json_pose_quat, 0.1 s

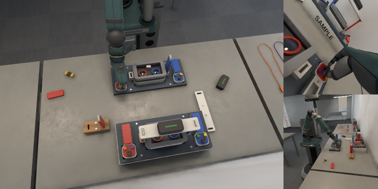R 143 510 58, 16 2 -99, -3 100 1, 9, tips 16 30 125, 15 64 125, 7 44 68. Base. Camera 139 894 826, -10 -38 -92, -98 20 3
{"arm": {"position": [0.143, 0.510, 0.058], "rotation": [0.080, -0.016, 0.997, 0.008], "gripper": 0.009, "thumb": [0.016, 0.030, 0.125], "index": [0.015, 0.064, 0.125], "middle": [0.007, 0.044, 0.068]}, "base": [0.000, 0.000, 0.000]}

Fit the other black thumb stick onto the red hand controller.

{"arm": {"position": [0.142, 0.506, 0.069], "rotation": [0.077, -0.012, 0.997, 0.002], "gripper": 0.027, "thumb": [0.016, 0.017, 0.125], "index": [0.015, 0.077, 0.125], "middle": [0.007, 0.044, 0.070]}}
